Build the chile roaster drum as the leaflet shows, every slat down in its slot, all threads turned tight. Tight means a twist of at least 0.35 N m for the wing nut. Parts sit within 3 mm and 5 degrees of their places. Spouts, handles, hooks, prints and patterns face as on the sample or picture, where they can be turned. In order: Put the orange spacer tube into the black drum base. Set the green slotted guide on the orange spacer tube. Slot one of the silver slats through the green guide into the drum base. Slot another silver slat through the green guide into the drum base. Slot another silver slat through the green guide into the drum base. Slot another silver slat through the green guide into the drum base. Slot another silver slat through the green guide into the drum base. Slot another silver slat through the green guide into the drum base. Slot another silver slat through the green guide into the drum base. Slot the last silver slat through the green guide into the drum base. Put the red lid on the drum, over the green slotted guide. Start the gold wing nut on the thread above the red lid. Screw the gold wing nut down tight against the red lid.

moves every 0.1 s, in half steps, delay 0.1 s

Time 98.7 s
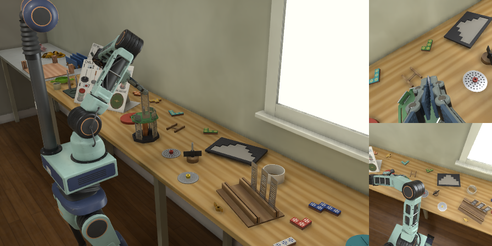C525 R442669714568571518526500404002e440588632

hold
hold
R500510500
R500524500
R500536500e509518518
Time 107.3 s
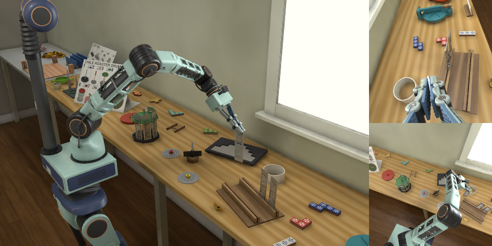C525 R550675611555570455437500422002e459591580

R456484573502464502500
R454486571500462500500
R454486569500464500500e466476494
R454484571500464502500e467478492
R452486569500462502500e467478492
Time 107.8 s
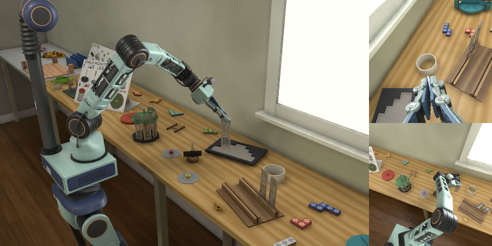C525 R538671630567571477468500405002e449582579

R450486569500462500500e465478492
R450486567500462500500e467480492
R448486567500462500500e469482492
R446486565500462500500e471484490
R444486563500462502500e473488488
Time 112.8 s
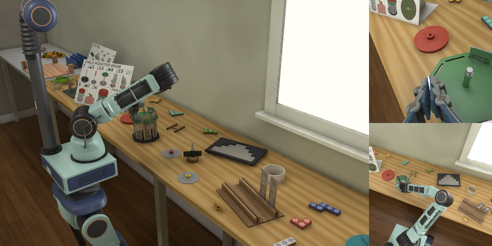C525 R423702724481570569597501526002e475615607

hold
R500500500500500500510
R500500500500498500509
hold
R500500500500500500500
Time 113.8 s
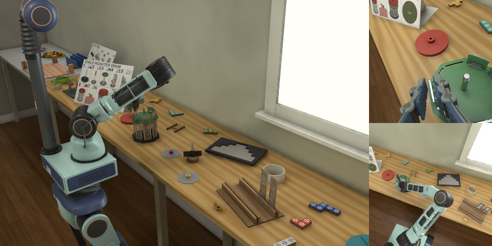C525 R424694724482570569597501525015e472609605

R574470462500528500500e492474436
R587482453500534500513e498488430
R593490449500538500500e498496432
R595494448500538500500e498500436
R593494449500538500500e497500442
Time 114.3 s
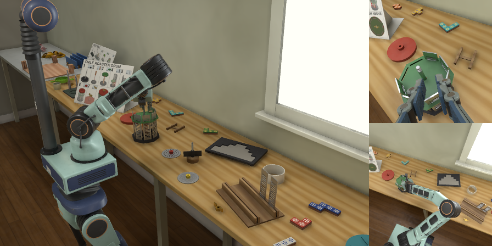C525 R446688712503570571600501495027e469602588

R591496447500538500500e493500446
R589496447500538500500e491500452
R589498447498538500500e490498459
R589498445498538500500e490496463
R587498443500540498500e488496467
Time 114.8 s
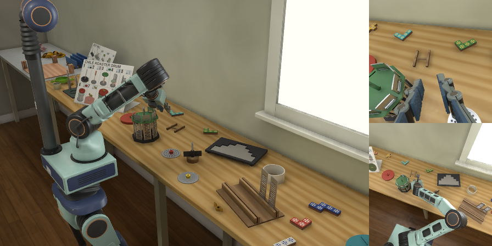C525 R471687697528571565592501460028e467602573

R585498441500540498500e488496471
R583498441500538500500e489496477
R583498441500538500500e491494480
R581500439498540500500e493496484
R579500437498540500500
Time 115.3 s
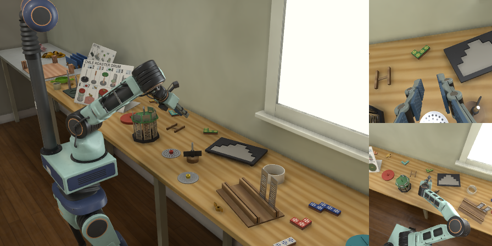C525 R494686680549570551571501430028e464601565

R576500435498538498500
R574498436500538498500
R570498436500538500500e498500494
R568500432500540500500e500502496
R566502430500540500500
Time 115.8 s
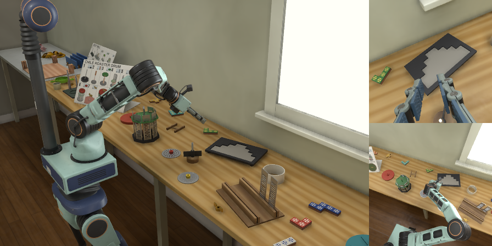C525 R514686662564571530541501409028e462600562

R564500432498538500500
R564500430498538498500e502500504
R560500428500538498500e504506502
R558500427500538500500e506506502
R556500427498538500500e506504506
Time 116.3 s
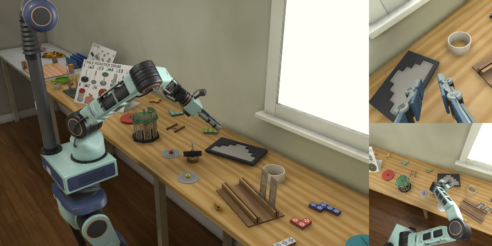C525 R533687640570571502502501400028e463601562

R554502425498540500500e508506508
R552502423500540500500e508510506
R552500421500538500500e510512503
R550502421500538498500e512512505
R548502421500538498500e512514507
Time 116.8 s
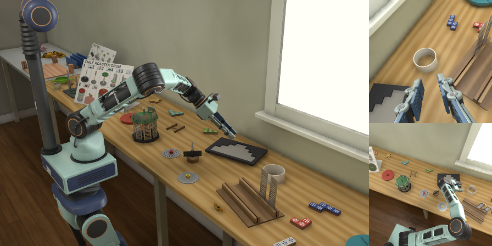C525 R547687619566571476466501406028e465603563

R544502421498538500500e514518507
R541502419498538500500e516520507
R543502419500538500500e516522507
R541504417500538500500e519524509
R539506418500538498500e521528509
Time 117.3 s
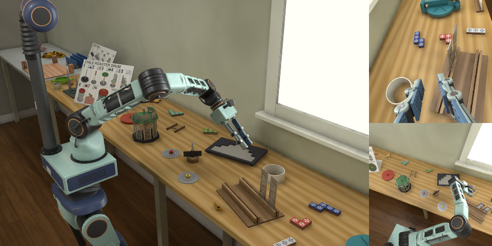C525 R559688596553572454434500425028e470609564

R537506420500538498500e521530511
R537508418498538500500e523536515
R537508418498538500500e525540517
R536512424500534498500
R530520432500530498500
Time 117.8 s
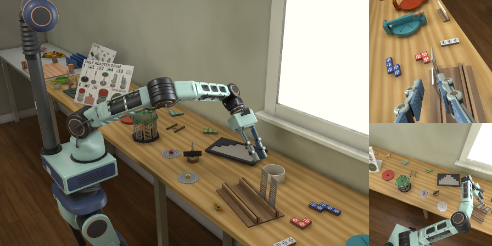C525 R569691574533571438412499453028e476619568

R518534459498518498500
R509546483498508498500
R502548496
R500540500
R500524500
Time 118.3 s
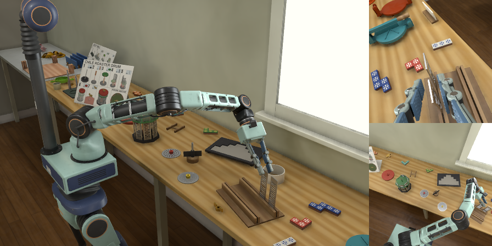C525 R571701568527571435408500461028e479627570

R500508500
hold
hold
R500500500500500500472
hold
hold
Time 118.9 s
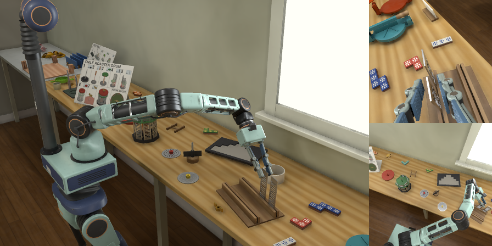C525 R571703568528571435408500461028e480628570

hold
hold
hold
R500496500
R500476500
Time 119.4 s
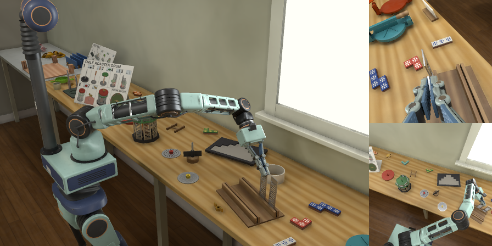C525 R571703568528571435408500461002e480628570

R500452500
R500426502
R496412504500498500500
R477422525500490500500e477452487
R457444547500482500500
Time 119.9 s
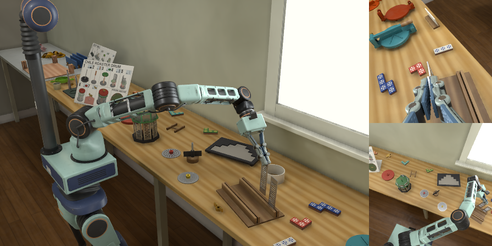C525 R571688569528571435408500460002e477620570

R444460565500476500500
R434468576500472502500
R430474580500470502500
R430476580500470502500e465454488
R430478580500472502500e467460492
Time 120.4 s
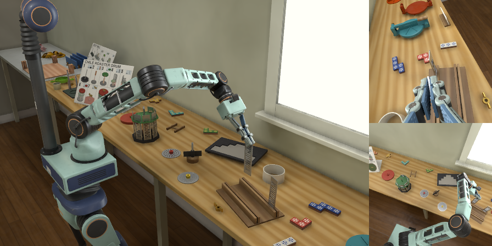C525 R556676586543570444420500440002e466604565

R429480582500470502500e468462498
R429480582500470502500e466464500
R429480582502470502500e468466502
R431480582502470502500e470468504
R429480582500470502500e474472507
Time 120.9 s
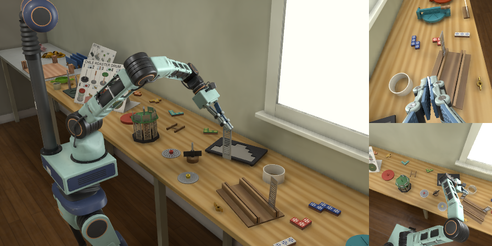C525 R537670608557571458441500420002e457593564

R429480582500470500500e478476507
R431480582500468500500e478478509
R431482582500468502500e481480511
R429482584500468502500e487484513
R429482584500470500500e491486515
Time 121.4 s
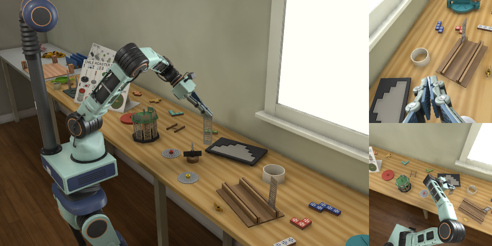C525 R517664631567570476467500406002e450586567

R429482582502470502500e493490516
R429482582500468502500e493492516
R429482582500468500500e497492520
R429482582500470500500e499492524
R429482580500470502500e501494526
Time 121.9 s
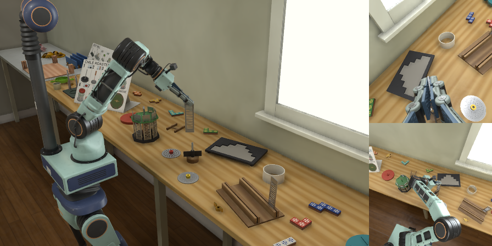C525 R496659656571570499499500400002e448583574

R429484582502468502500e502496528
R429484582502468500500e502496532
R429484580500468500500e502496536
R427484582500468500500e500496540
R429486582500468500500e500498542
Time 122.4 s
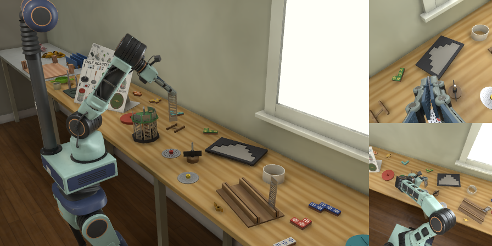C525 R478655676569571518525500403002e448581581

R429488582500468500500e500498542
R429490582502468502500e501500544
R427490582502468502500e503502546
R427492580502468500500e501504548
R427494582500468500500e501506552
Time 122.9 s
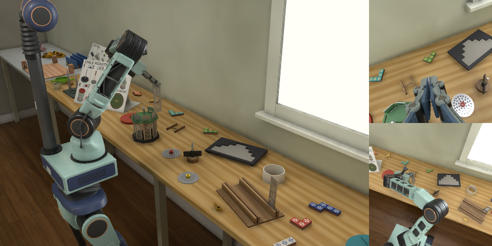C525 R456651701559571539555500416002e448581597

R427496582500468500500e501508552
R427500580500468500500e503512554
R429506580502468502500
R429512580502468502500
R432524576502470500500
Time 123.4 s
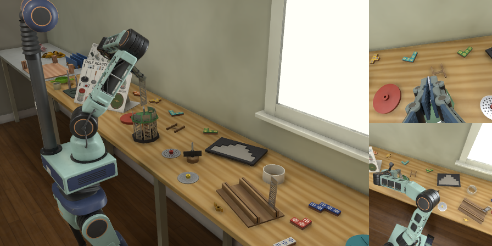C525 R438651722547571553575500434002e448583610

R440540566502474500500e508530562
R460556542500482500500
R483566519500490502500
R496564506
R500552500
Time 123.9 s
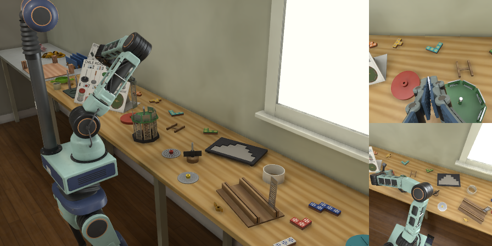C525 R425663736535571561587500450002e449590624

R500530500500500500500
R500510498
hold
hold
hold
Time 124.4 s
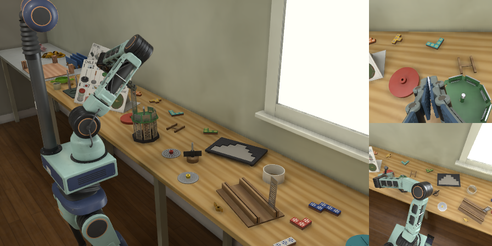C525 R425671736535571562587500450002e450592627

hold
R500510500
R500524502
R500536502e509518518
R500544500e511524519
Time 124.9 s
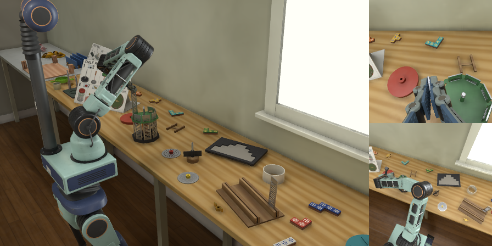C525 R425675737535571562587500450002e451594629

R500562498e509530525
R500578498e512538533
R500580500
R500574500
R498556498
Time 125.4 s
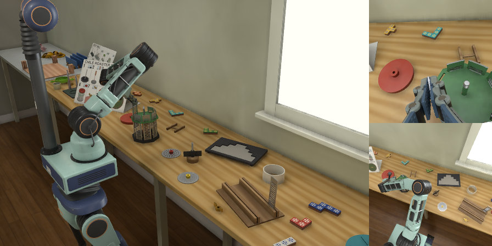C525 R425693736535570562587500450002e454601636

R500538498
R500526500
R500520500
R500512500
hold
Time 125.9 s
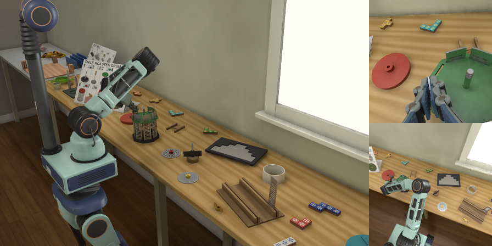C525 R425702736535571562587500450002e455607640

hold
R500500500
R500500500500500500510
R500500500500500500509
hold
hold
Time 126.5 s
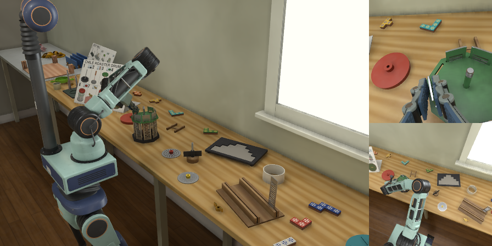C525 R425702736535571562587500450015e455608641

R500496500
R500472500
R502442498e495468474
R513420485500506500500e493454456
R530416468500512500500e493446442
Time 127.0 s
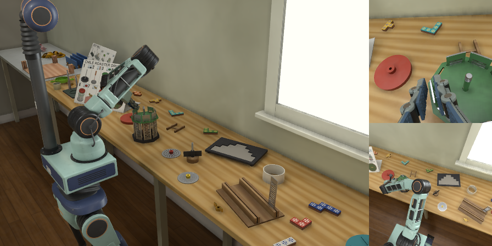C525 R425696736535571562587500450015e454604638

R551434447500520500500e496448434
R568460430500526500513e500458434
R576482424500528500500e504468438
R579494419500530500500e505474440
R579502415500532500500e503480444
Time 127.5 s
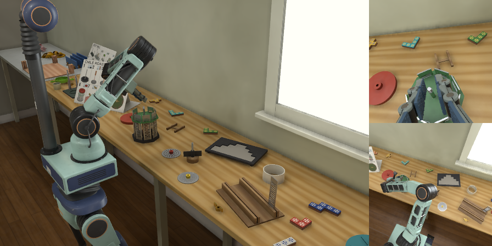C525 R439681721546571554576501435025e454592620

R577504417498530498500e501482446
R577504417498530498500e499484448
R577504417500532500500e499486448
R577502417500532500500e499488448
R575502420498530500500e497490450
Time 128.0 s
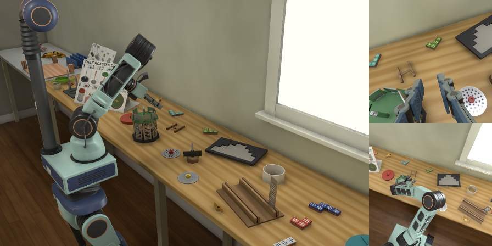C525 R463682695560570537552501414028e454586601

R575504418498530500500e497490452
R577504415500532500500e495492452
R575502416500530498500e495494454
R573502418498530498500e495496456
R575504416498532500500e494498458
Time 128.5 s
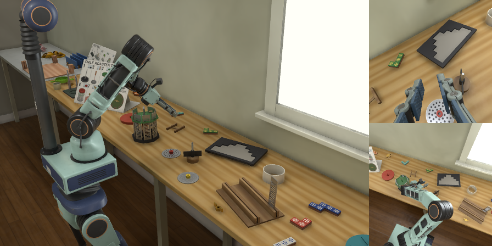C525 R481682675568571521529501404028e453584589

R575504416500532500500e496500460
R573502414500530500500e496500462
R573502414500530500500e498502464
R573504414498530500500e498506468
R571504416498530498500e500508472
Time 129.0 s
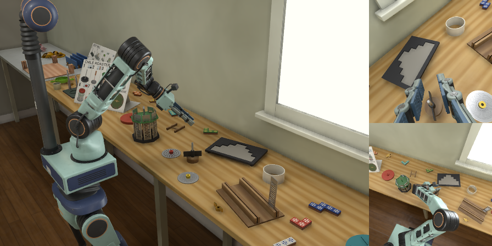C525 R501683651570571501500501400028e452584578

R571502414500530498500e502508474
R571502414500530500500e507510476
R571504414500530500500e509512479
R571504414500532498500e511516481
R569502414500532498500e513520481
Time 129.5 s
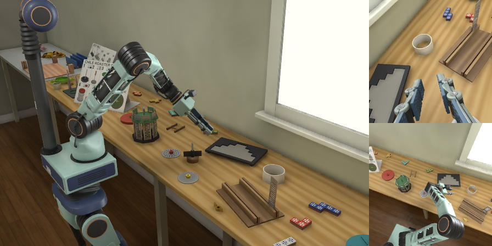C525 R523684625567571478469500405028e454588569

R571504412498530500500e515522483
R569504412498530500500e519522485
R567504414500530498500e521524487
R569506412500530498500e523530487
R567506414500530500500e525532491
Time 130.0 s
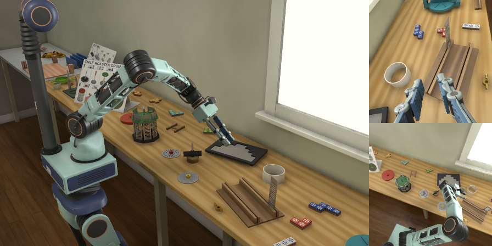C525 R540686603558571461445500417028e458593565

R569506414500530500500e528536492
R567506414500528498500e530538496
R567508414498530498500e532544498
R567508412498530498500e536550504
R567512412500530498500e539556508
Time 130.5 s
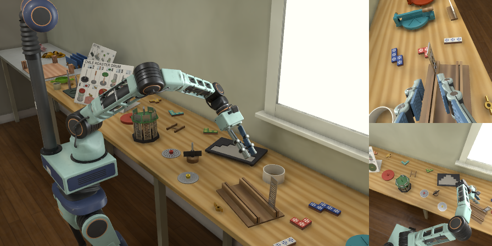C525 R561688576543571444421499439028e468607564

R565512416500528498500e539560514
R562516422500526498500e539564520
R554522433498522498500e537566524
R534534458498514498500
R515546485
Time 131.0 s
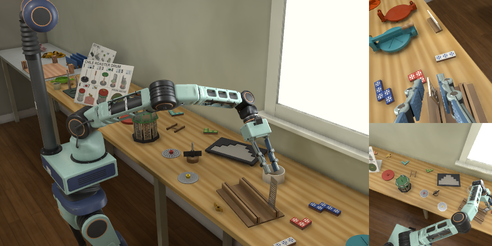C525 R576692556528572436409499459028e477621568

R506546498
R502542502
R500524504
R500508502
hold
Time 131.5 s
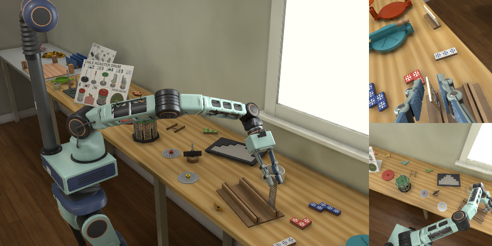C525 R577703554527571435408499461028e480628569

hold
R500500500500500500472
hold
hold
hold
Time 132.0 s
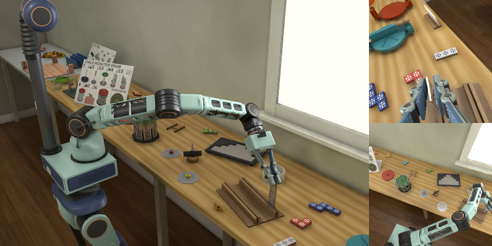C525 R577703554527571435408499461002e479628569

hold
hold
R500496500
R500476500
R500452500
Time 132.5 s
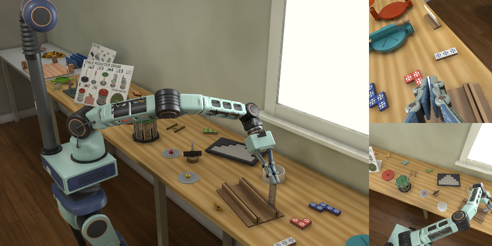C525 R578701554527571435408499461002e479627569

R498426502
R494412506
R478424527500494500500
R461446552500490500500
R446460571500486500500e465440488
